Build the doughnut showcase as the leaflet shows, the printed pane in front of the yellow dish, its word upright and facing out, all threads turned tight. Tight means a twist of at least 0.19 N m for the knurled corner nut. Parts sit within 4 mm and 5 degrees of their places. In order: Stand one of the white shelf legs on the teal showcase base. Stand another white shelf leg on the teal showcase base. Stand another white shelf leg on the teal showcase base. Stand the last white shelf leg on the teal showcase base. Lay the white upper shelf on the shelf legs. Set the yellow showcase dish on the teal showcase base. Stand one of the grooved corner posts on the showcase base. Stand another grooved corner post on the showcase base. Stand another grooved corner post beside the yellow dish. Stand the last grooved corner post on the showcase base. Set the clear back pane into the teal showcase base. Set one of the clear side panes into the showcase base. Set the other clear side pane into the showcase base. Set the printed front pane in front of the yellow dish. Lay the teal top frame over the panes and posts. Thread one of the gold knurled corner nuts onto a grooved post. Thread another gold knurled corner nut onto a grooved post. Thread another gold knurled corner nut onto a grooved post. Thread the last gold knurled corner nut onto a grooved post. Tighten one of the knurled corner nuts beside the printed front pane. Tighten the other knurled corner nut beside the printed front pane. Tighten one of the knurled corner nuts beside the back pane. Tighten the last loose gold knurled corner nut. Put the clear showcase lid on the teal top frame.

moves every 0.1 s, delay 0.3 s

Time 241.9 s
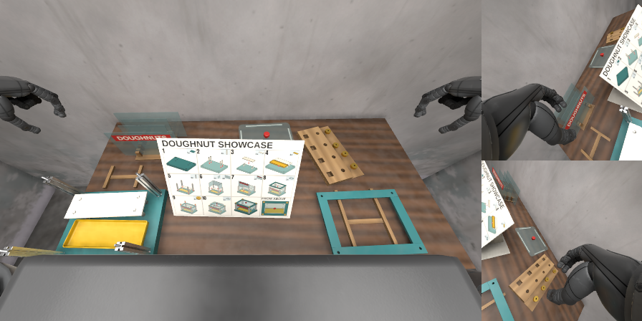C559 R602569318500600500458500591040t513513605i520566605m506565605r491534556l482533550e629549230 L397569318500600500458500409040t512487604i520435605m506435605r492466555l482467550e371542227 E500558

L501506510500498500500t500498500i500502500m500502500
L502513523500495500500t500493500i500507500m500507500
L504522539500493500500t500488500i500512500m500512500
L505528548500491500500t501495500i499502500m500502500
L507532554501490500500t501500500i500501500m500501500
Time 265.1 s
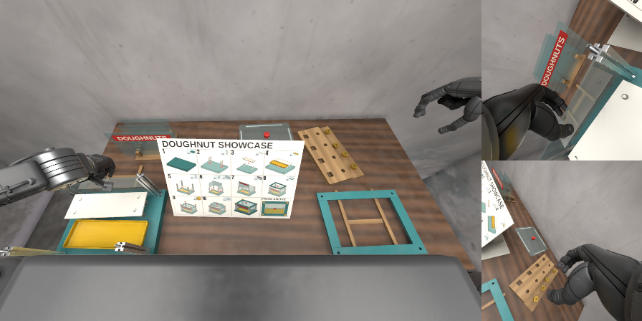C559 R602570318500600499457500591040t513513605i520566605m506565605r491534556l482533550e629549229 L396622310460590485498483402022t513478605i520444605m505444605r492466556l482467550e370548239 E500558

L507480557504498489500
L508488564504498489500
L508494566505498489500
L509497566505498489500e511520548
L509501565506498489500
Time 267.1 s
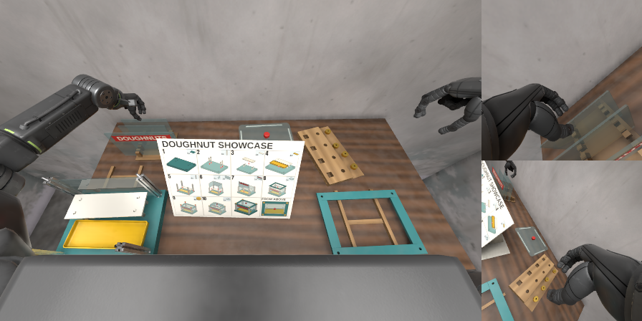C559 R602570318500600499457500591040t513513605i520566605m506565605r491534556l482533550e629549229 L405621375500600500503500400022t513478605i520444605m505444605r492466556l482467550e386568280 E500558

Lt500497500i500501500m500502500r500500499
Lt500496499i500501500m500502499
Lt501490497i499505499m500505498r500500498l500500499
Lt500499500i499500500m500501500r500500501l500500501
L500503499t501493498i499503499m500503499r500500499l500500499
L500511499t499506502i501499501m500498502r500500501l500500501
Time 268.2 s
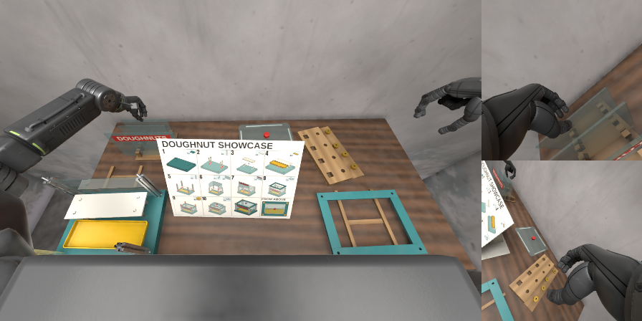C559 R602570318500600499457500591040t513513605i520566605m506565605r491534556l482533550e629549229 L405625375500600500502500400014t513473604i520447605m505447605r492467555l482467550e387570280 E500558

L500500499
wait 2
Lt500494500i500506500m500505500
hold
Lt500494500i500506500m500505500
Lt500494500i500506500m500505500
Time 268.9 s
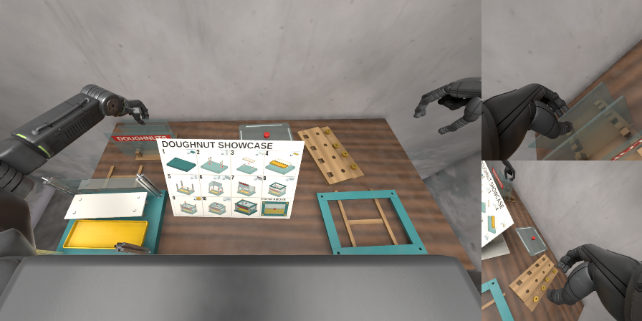C559 R602570318500600499458500591040t513513605i520566605m506565605r491534556l482533550e629549229 L405628375500600500502500400015t512474605i520447605m505447605r492466555l482467550e388571280 E500558

Lt500495500i500506500m500505500
Lt500495499m500505500
Li499504498m500501499
Lt501488496i498506498m500503498r500500499l500500499
Lt502482492i497508496m499505496r500500497l500500498
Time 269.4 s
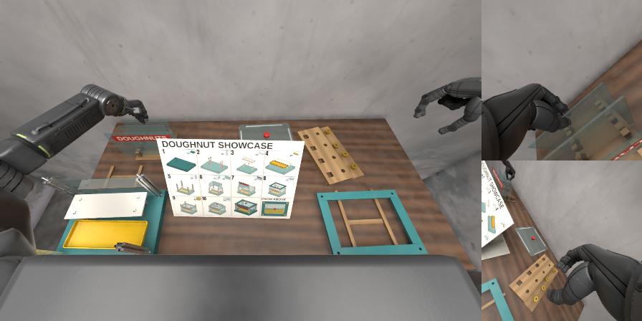C559 R602570318500600499457500591040t513513605i520566605m506565605r491534556l482533550e629549229 L405628375500600500502500400000t512468605i521455606m505454606r492466555l482467550e388571280 E500558

Lt502481492i497509496m499506496l501500498
L500495499i497511496m499507497l501500498
L500487499m500508497r500500498l501500498e498492501
L500477499r500500498
L500470499r500500498l500500498
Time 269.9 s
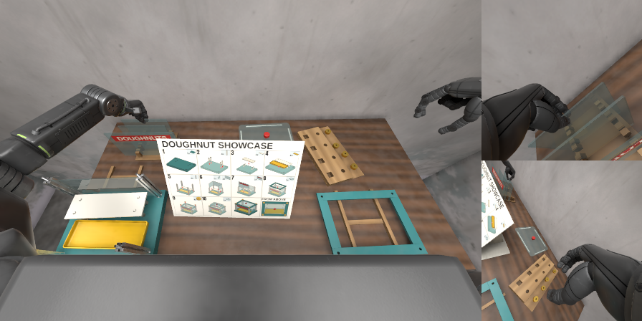C559 R602570318500600499457500591040t513513605i520566605m506565605r491534556l482533550e629549229 L405628375500600500502500400000t512466604i520455606m505455605r492467553l482467548e388571280 E500558

L499461499
L499452499m499507496r500500498l500500498
L500443499
L500437498
L499435497500502500500t503482493i497509496r500499498l500499499
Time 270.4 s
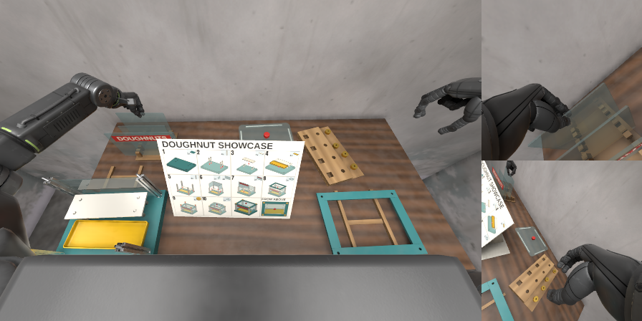C559 R602570318500600499457500591040t513513605i520566605m506565605r491534556l482533550e629549229 L405618375500600500502500400000t512466605i521456606m506455605r492467550l482467546e386567279 E500558

L499436494500505500500
L498444486500510500500
L496455473499515500500
L494467462499520500500r499499499l500499499
L493476454500522500500e479485464
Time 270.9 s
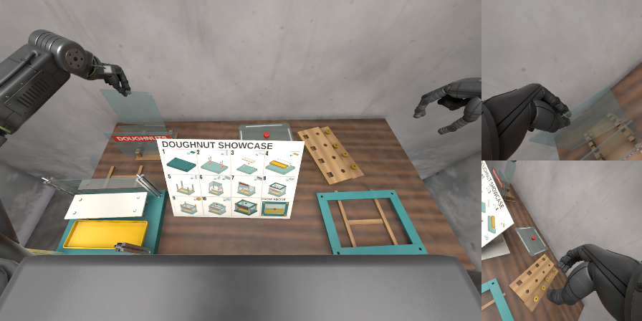C559 R602570318500600499457500591040t513513605i520566605m506565605r491534556l482533550e629549229 L405593374500600500499500400000t512466605i521457606m505455605r492466548l482466544e384560279 E500558

L493482450500523500500e480487461
L493485449500523499500
L493488448499524499500
L492489448499524499500
L492490448499524500500
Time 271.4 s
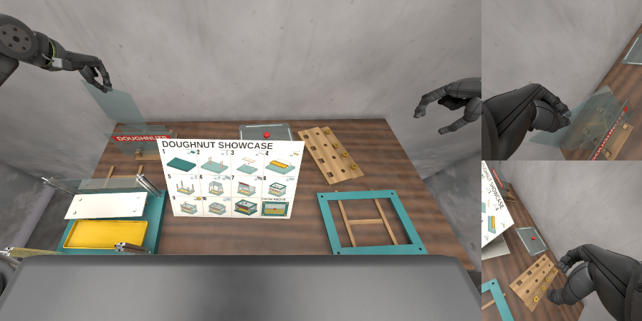C559 R602570318499600499457500591040t513513605i520566605m506565605r491534556l482533550e629549229 L403581359499600501472500404000t512466605i521456606m505454605r491465547l482465543e377554268 E500558

L492492448499523500500
L493492448499523499500
L493493449499523499500
L494494454499520499500
L495496462499517500500
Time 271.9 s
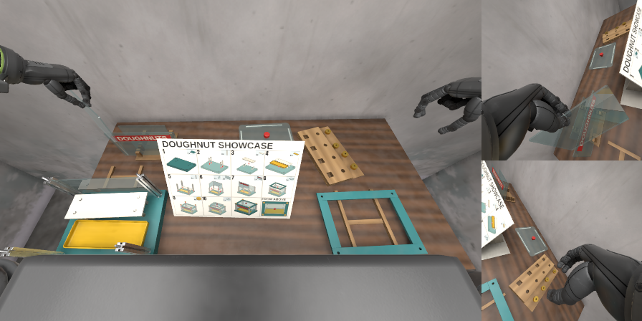C559 R602570318499600499457500591040t513513605i520566605m506565605r491534556l482533550e629549229 L400577338499600501442500419000t512466605i521456606m505454605r491465547l482465543e372549251 E500558

L496498473499511500500
L498499485
L499500493499503499500
hold
hold
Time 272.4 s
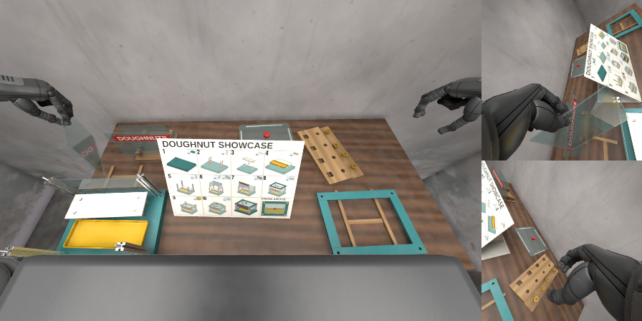C559 R602570318500600499457500591040t513513605i520566605m506565605r491534556l482533550e629549229 L397575323499600501424500435000t512466605i521456606m505454605r491465547l482465543e370544238 E500558

L500499499t504482493m500509495r500499500
hold
B496505497
B489513492
B480522485
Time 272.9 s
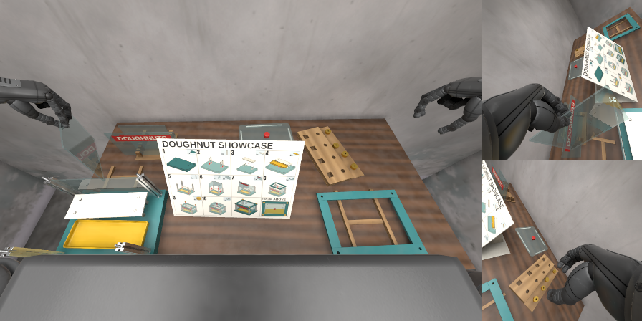C559 R602570318500600499457500591040t513513605i520566605m506565605r491534556l482533550e629549229 L397575322500600500423500436000t512466605i521456606m506455605r491465547l482465543e370544237 E500558

B473531478
B466539473
B461545469
B458549466
B456551464
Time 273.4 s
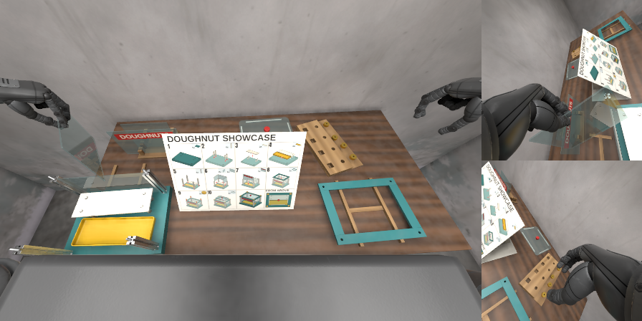C559 R602570317499600499457500590040t513513605i520566605m506565605r491534556l482533550e630549231 L397574321500600500423500436000t512466605i521456606m507455605r491464547l482465543e371544236 E500558

B456552464
B457550465
B460547467
B464541471
B470535476
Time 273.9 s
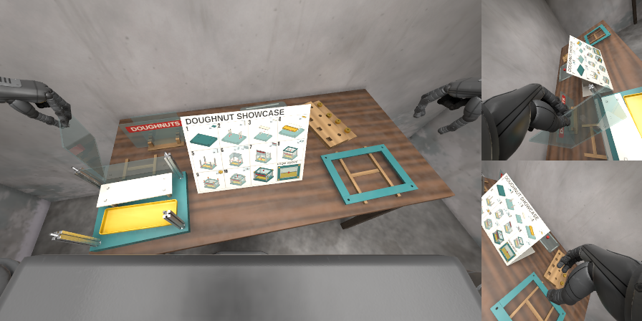C559 R602570318499600499458500591040t513513605i520566605m506565605r491534556l482533550e631549233 L397575322500600500423500436000t512466605i521456606m507455605r491464547l482465543e373544238 E500558

B477526482
B485517488
B493508494
Lt505482493m498509495
hold
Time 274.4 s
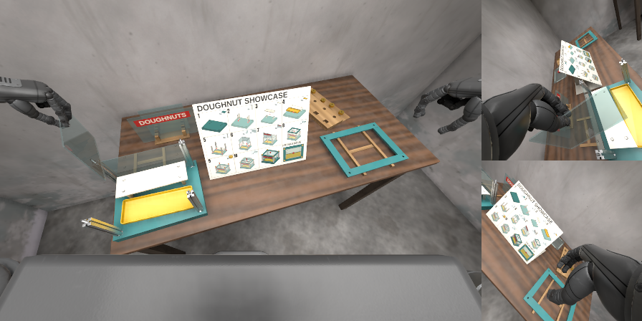C558 R603569319500600500458500591040t513513605i520566605m506565605r491534556l482533550e631549232 L398575322500600500423500436000t512466605i521456606m507455605r491464547l482465543e372544239 E500558

hold
hold
hold
hold
hold
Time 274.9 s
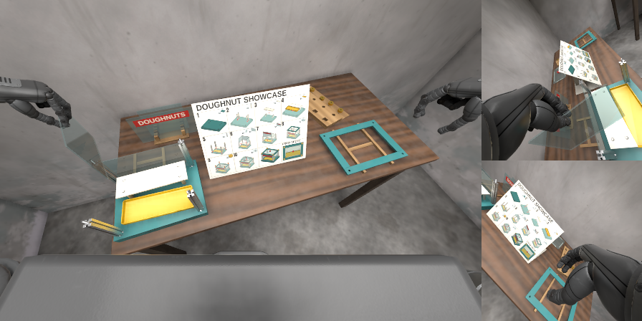C559 R602570318499600499457500591040t513513605i520566605m506565605r491534556l482533550e629549229 L397575322500600500423500436000t513466605i521456606m506455605r491464547l482465543e370544237 E500558

hold
L499497489501504500500
L496495477501509499500
L492493462502514498500
L491494454502517498500
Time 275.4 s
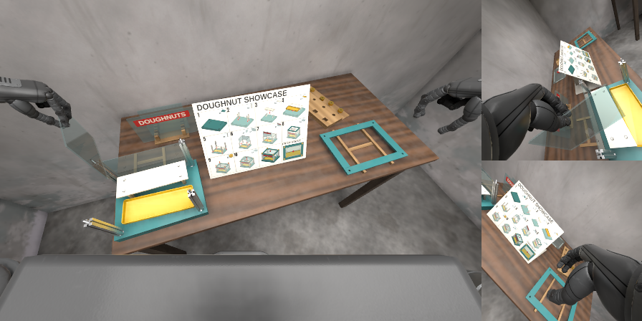C559 R602570318500600499458500591040t513513605i520566605m506565605r491534556l482533550e629549229 L397575322500600500423500436000t513466605i521456606m506455605r491464547l482465543e370544237 E500558

L490498451502518497500
L491503453501518497500e507486467
L493510465500515498500e506488476
L496514478500510499500
L498512489500506499500
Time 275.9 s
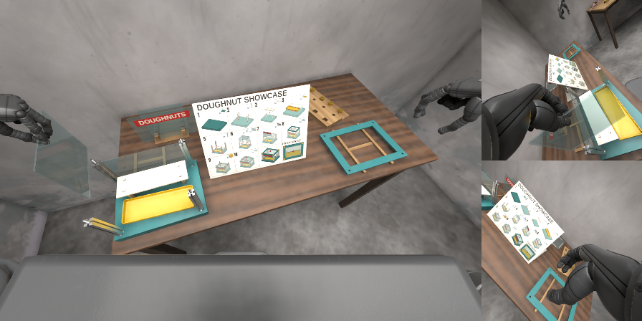C559 R602570318500600499457500591040t513513605i520566605m506565605r491534556l482533550e629549229 L394573307502600503412503453000t513466605i521456606m506455605r491464547l482465543e372540226 E500558

hold
hold
hold
Lt503482493
hold
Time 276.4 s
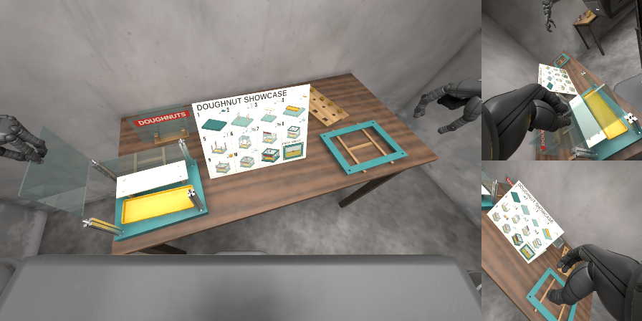C559 R602570318500600499457500591040t513513605i520566605m506565605r491534556l482533550e629549229 L393578300505600503407505464000t513466605i521456606m506455605r491464547l482465543e373537219 E500558

hold
hold
L501499499
hold
hold
hold
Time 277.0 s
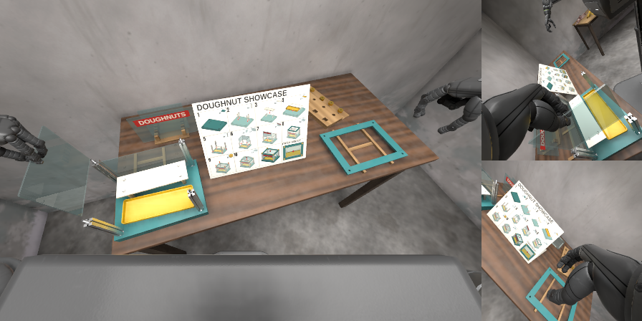C559 R602570318500600499457500591040t513513605i520566605m506565605r491534556l482533550e629549229 L393578300505600502407505464000t513466605i521456606m506455605r491464547l482465543e373537220 E500558

L500505499500500501500
L500511499499500502500
L500515499
L500514499
L501510498
hold
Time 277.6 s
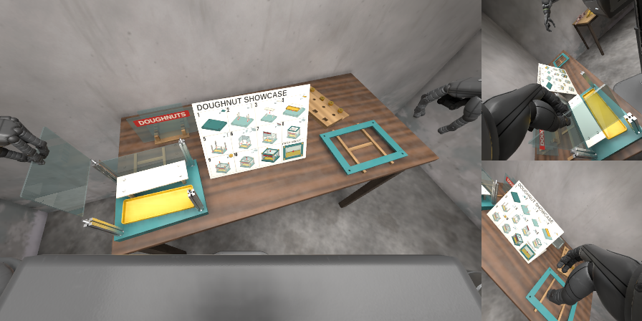C559 R602570318500600499457500591040t513513605i520566605m506565605r491534556l482533550e629549229 L393579300504600502407504464000t513466605i521456606m506455605r491464547l482465543e373537220 E500558

hold
L500499499
hold
hold
L500501499
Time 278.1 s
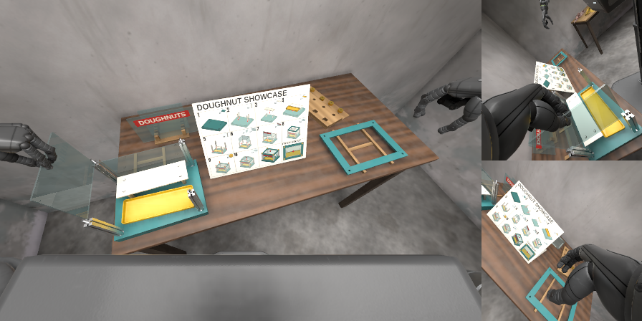C559 R602570318500600499457500591040t513513605i520566605m506565605r491534556l482533550e629549229 L393583299503600502407503464000t513466605i521456606m506455605r491464547l482465543e373537220 E500558

L500503499
L500505499
L500506499
L501506499
L501506499
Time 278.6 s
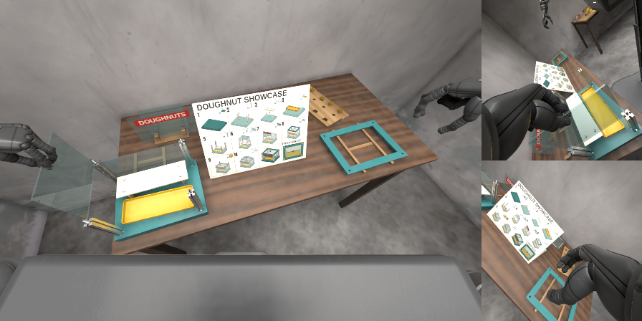C559 R602570318500600499457500591040t513513605i520566605m506565605r491534556l482533550e629549229 L393584300503600502407503464000t513466605i521456606m506455605r491464547l482465543e373537220 E500558

L501505499
L500503499
hold
hold
hold
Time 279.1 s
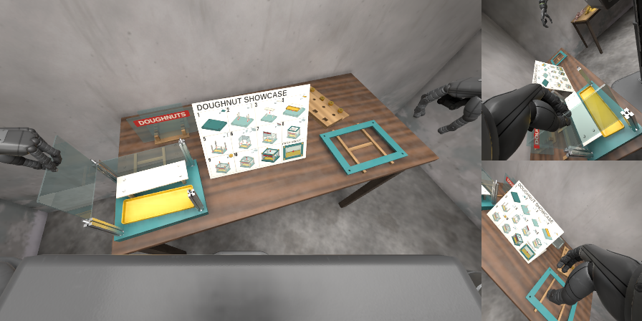C559 R602570318500600499457500591040t513513605i520566605m506565605r491534556l482533550e629549229 L393586300503600501407503464000t513466605i521456606m506455605r491464547l482465543e373537220 E500558

L500501499
L501503499
L501505500
L501506500i497508497m499508496
L500505499
L500503499
hold
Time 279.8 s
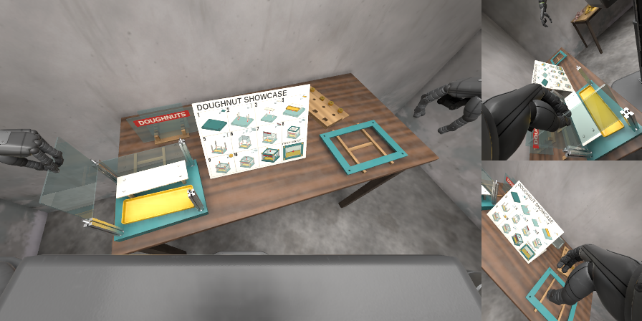C559 R602570318500600499457500591040t513513605i520566605m506565605r491534556l482533550e629549229 L393588300503600501407503464000t513466605i521456606m506455605r491464547l482465543e373537220 E500558

hold
hold
L500508498500501499500
L499518498500502498500
L499530498
L499537498
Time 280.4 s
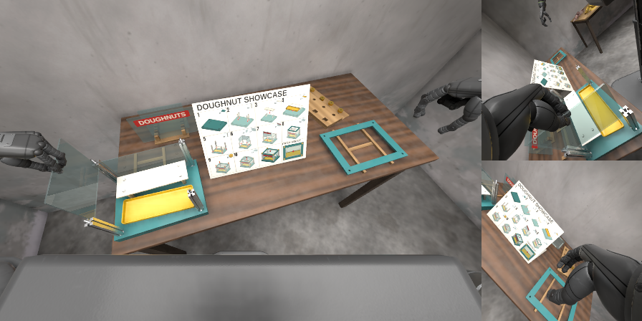C559 R602570318500600499457500591040t513513605i520566605m506565605r491534556l482533550e629549229 L393589300503600502407503464000t512466605i520455606m505455605r491464547l482465543e373538221 E500558

L499541498
L500542498
L500543499
L500542499
L500538499
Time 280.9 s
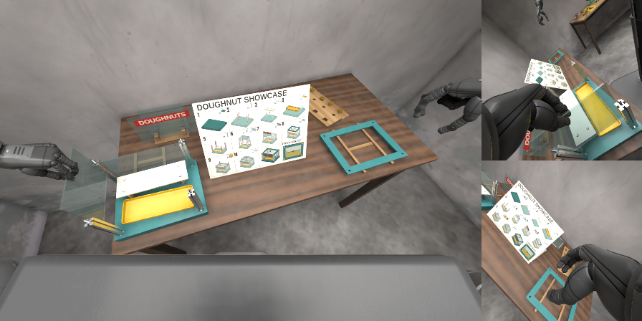C559 R602570318500600499457500591040t513513605i520566605m506565605r491534556l482533550e629549229 L393601299505600501406505466000t513465605i520455606m505455605r491464547l482465543e372539223 E500558

L500532499
L501524499
L501516499
L500508498
Lt502483492i498510496
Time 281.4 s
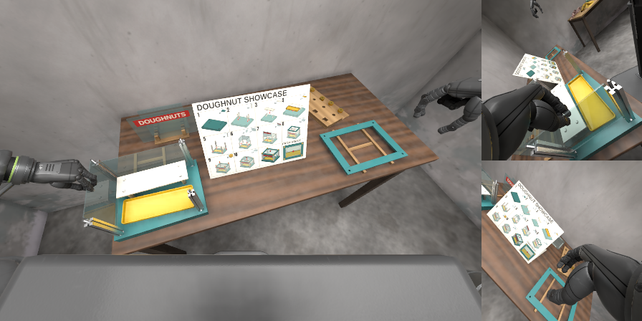C559 R602570318500600499457500591040t513513605i520566605m506565605r491534556l482533550e629549229 L393618299505600501406505466000t513465605i520455606m505455605r491464547l482465543e371542228 E500558

hold
hold
hold
Lt502487495i498506498m499506497
Lt501495499i499502499m500502499
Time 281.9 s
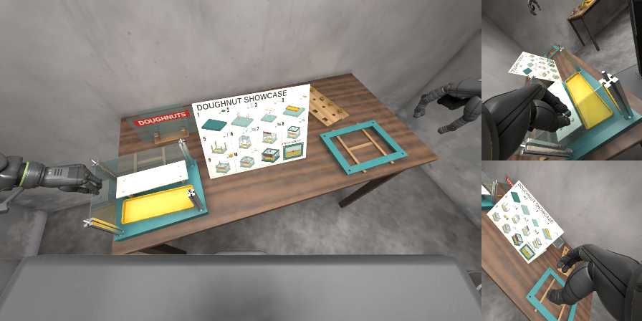C559 R602570318500600499457500591040t513513605i520566605m506565605r491534556l482533550e629549229 L393622299505600501406505466000t512466604i520456606m505455605r491464547l482465543e371543229 E500558

Lt500501500i500499500m500499500
Lt500501500i500499500
Lt500501500i500498500m500498500
Lt500502500i500498500m500497500
Lt500505500i500493500m500494500r500501501l500501501
Lt501507500i500493500m500494500r500502503l500500502
Lt501505500m500496500r500501505l500501503
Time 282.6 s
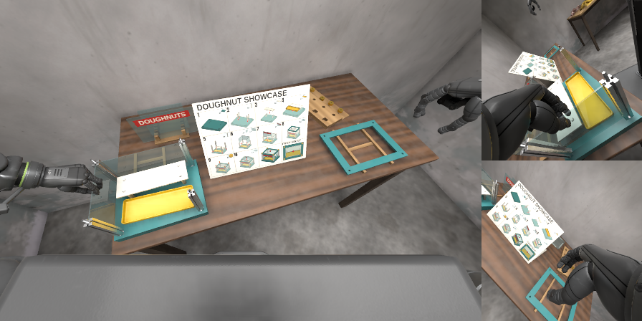C559 R602570318500600499457500591040t513513605i520566605m506565605r491534556l482533550e629549229 L393622299505600501406505466002t512468605i520454606m505453605r491464547l482465543e371543229 E500558

Li500498499r500501504l501502503
Ll501501504
Lr500500502l500500503
Lr500500502
Ll500500501
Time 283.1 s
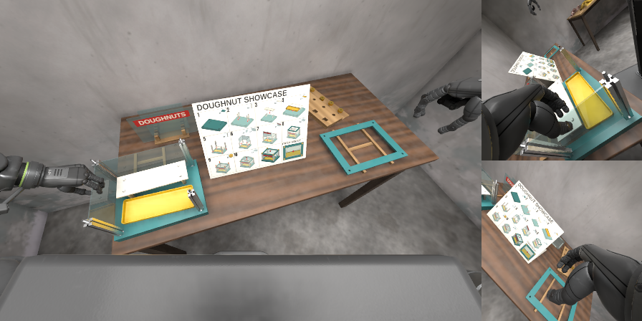C559 R602570318500600499457500591040t513513605i520566605m506565605r491534556l482533550e629549229 L393622299505600501406505466015t513474605i520447606m505447605r492466551l482466546e371543229 E500558

L500498499r500500502
L501491499
L501482501500499500500l500500501
L503475509500494500500r500500501
L505472519500489500500
L509475532500483500500l501501500
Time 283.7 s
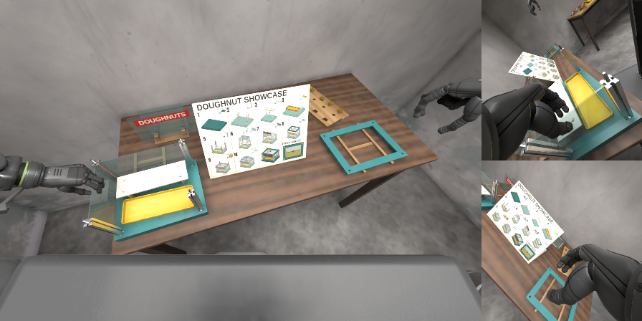C559 R602570318500600499457500591040t513513605i520566605m506565605r491534556l482533550e629549229 L393621299505600501406505466015t513475605i520447605m505447605r492466555l482467549e371543229 E500558

L511481543500479500500
L513487550500476500500
L514491553500475501500
L514493554500475501500
L514494554501475501500
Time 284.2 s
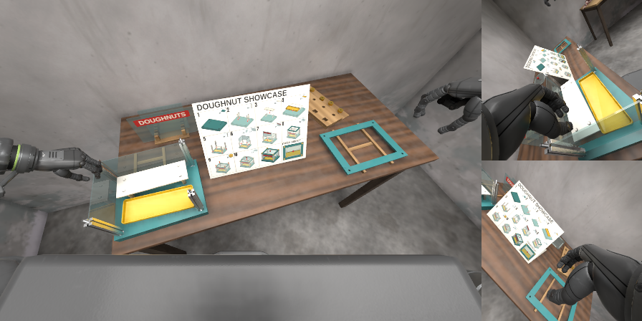C559 R602570318500600499457500591040t513513605i520566605m506565605r491534556l482533550e629549230 L395612308504600501413504451015t513475605i520447605m505447605r492466556l482467550e371543230 E500558

L514496554501475500500
L514497554501475500500
L515498554501475501500
L515499554500475501500
L514500555500475501500e512518545
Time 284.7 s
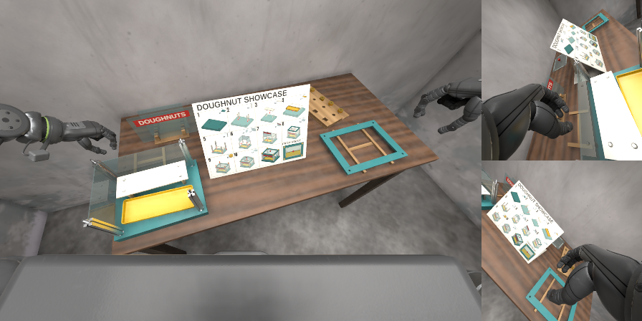C559 R602570318500600499458500591040t513513605i520566605m506565605r491534556l482533550e629549229 L401609330502600501435503424015t513475605i520447605m505447605r492466556l482468550e370549242 E500558

L514501555500475501500
L514502554501475501500
L514502554501475501500
L514504554501475501500
L514505554500475501500
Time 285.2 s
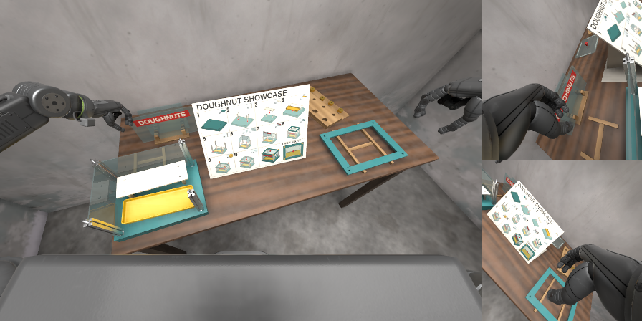C559 R602570318500600499458500591040t513513605i520566605m506565605r491534556l482533550e629549229 L406609352502600501465501406015t513475605i520447605m505447605r492466556l482468550e374557260 E500558

L514507554500476501500
L514509553500476501500
L514514551500476501500e546509549
L512519546500477502500e549508546
L509524532501482502500e539508532
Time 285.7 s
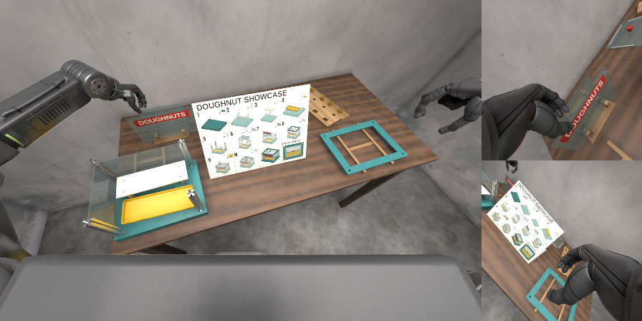C559 R602570318500600499458500591040t513513605i520566605m506565605r491534556l482533550e629549229 L412610375502600500499500400015t513475605i520447605m505447605r492466556l482468550e385563280 E500558

L505526517501488502500
L501520505
hold
hold
hold
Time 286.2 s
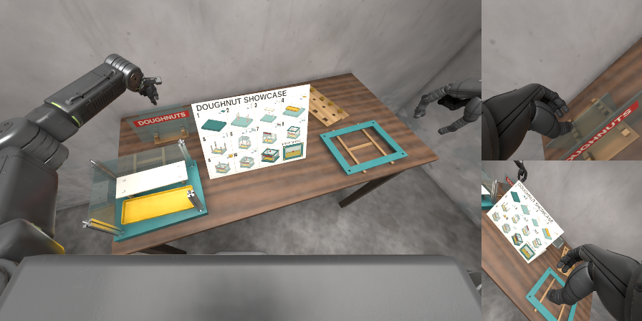C559 R602570318500600499458500591040t513513605i520566605m506565605r491534556l482533550e629549228 L416618391501600500527500404015t513475605i520447605m505447605r492466556l482468550e401567296 E500558

hold
L501507500
L501515500
L500520500
L500519499
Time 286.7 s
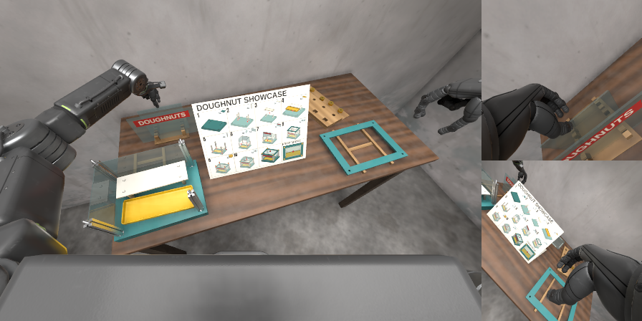C559 R602570318499600499458500591040t513513605i520566605m506565605r491534556l482533550e629549228 L416621392500600500529500404015t513475605i520447605m505447605r492466556l482468550e403568296 E500558

L500513499
hold
hold
hold
hold
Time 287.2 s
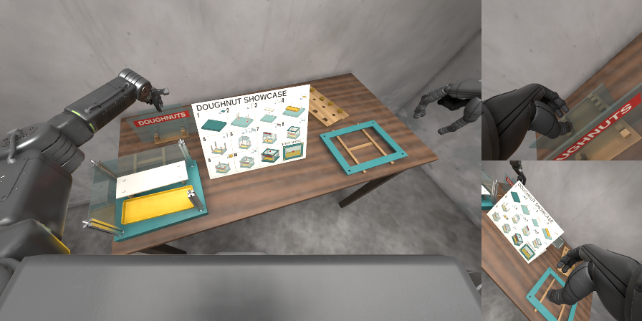C559 R602570318499600499457500591040t513513605i520566605m506565605r491534556l482533550e629549228 L416628392500600500529500404015t513475605i520447605m505447605r492466556l482468550e405571297 E500558

Lt500494500i500504500m500505500
hold
Lt500494500i500504500m500505500
Lt500494500i500505500m500505500
Lt500494500i500505500m500505500
Li500505500m500505500
L499495498t500497499i499504500m500501499
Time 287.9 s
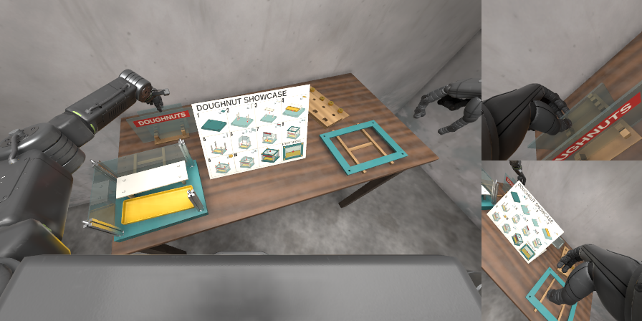C559 R602570318499600499457500591040t513513605i520566605m506565605r491534556l482533550e629549228 L416628392500600500529500404006t513469605i520451605m505451605r492466556l482468550e405571297 E500558

L499487498t501490497i499503499m500504498r500500499
L499477499t501484493i498505497m500506496r500500498l500500498
L499469499t502480491i498507496m499508495r500500497
L499460499t502482492l501500498
L500451499t502482493i498509497m499509496r500500498l501500498
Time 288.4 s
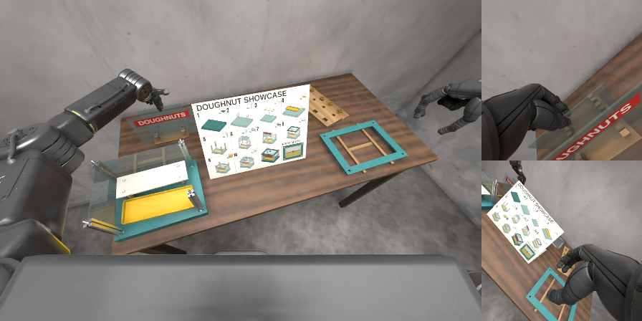C559 R602570318499600499457500591040t513513605i520566605m506565605r491534556l482533550e629549228 L416627392500600500529500404000t513467605i520455606m505454606r492466555l482468550e404571297 E500558

L499442499t502483493r500500498
L499436499r500500498l500500498e495473503
L499434499499502499500e496470502
L499435499499506500500t502482493r500500498l500500498
L501441494500511500500
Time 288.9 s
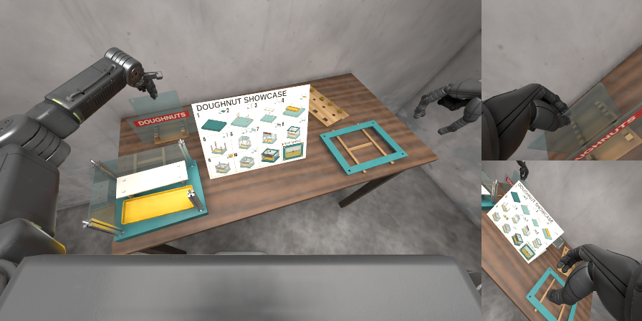C559 R602570318499600499457500591040t513513605i520566605m506565605r491534556l482533550e629549228 L416611392500600501529501404000t513465605i520454606m505454606r492467552l483467547e401565296 E500558

L506450486500517500500
L511460476500520500500r500499498l500499499
L516470468500523500500
L519477462500523500500
L521483459500524499500
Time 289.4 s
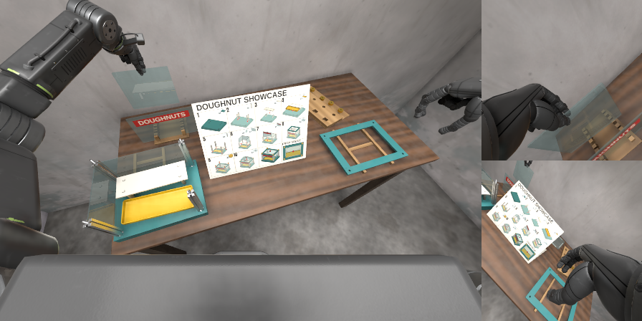C559 R602570318499600499457500591040t513513605i520566605m506565605r491534556l482533550e629549228 L417586391500600500519500402000t513465605i520454606m505454606r492467550l482467545e398554296 E500558

L522486457499524499500
L523488456499524499500
L523489456499524500500e483498479
L523490456499524500500e485495481
L523491456499524499500e486496481
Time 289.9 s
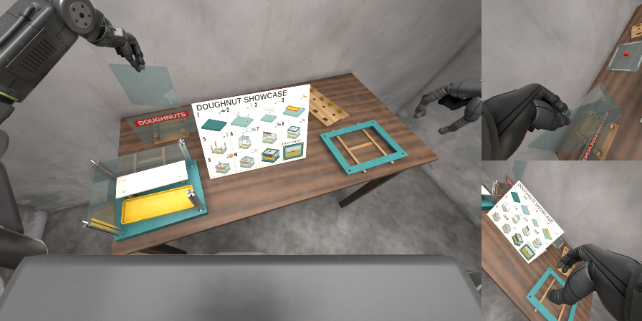C559 R602570318499600499457500591040t513513605i520566605m506565605r491534556l482533550e629549229 L424576377500600501487501401000t513465605i520454606m505454606r492466548l482466544e390553288 E500558

L524492455499524499500
L524493455499523499500
L524494455499523499500
L523494456499524499500
L523495456499524499500
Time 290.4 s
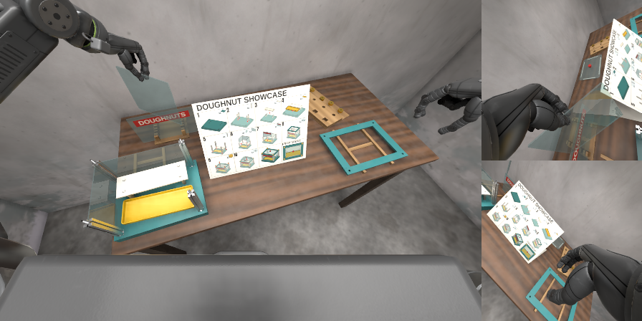C559 R602570318499600499457500591040t513513605i520566605m506565605r491534556l482533550e629549229 L434572360500600501455501411000t513465605i520454606m505454606r492466548l482466544e383551280 E500558

L523496455499524500500
L524498455499524500500
L524499455499524500500
L524501455499524499500
L523505456499523499500
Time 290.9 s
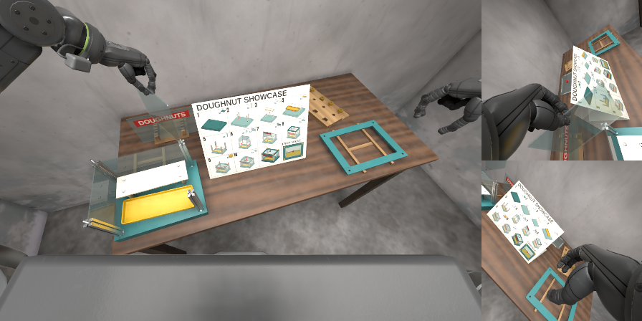C559 R602570318499600499457500591040t513513605i520566605m506565605r491534556l482533550e629549229 L444570342500600501428501430000t513465605i520454606m505454606r492466548l482466544e380551274 E500558

L522509458499523499500
L518515466499519499500
L512520477499514499500
L506520488500508499500
L502513495500504500500
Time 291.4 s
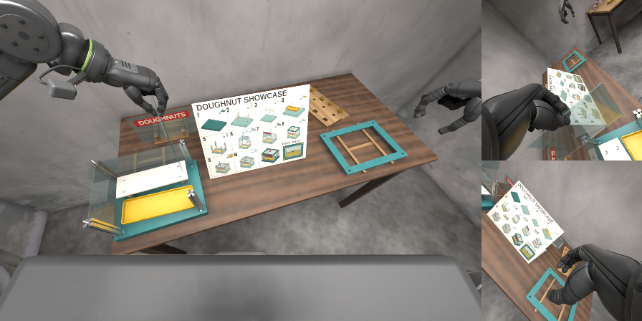C559 R602570318499600499457500591040t513513605i520566605m506565605r491534556l482533550e629549229 L453571325500600501410501457000t513465605i520454606m505454606r492466548l482466544e378552271 E500558

L500506498
hold
hold
hold
L499500499500500497500
